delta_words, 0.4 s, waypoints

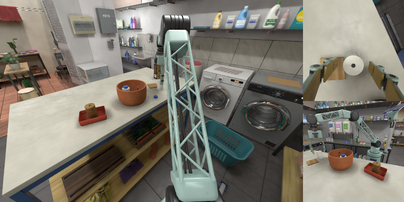R 87 433 1064, 0 100 0, 16 0 -99, 100. Camera 527, 0 53 85, 100 0 0

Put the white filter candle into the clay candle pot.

R up 1 tipaway 0 close 40
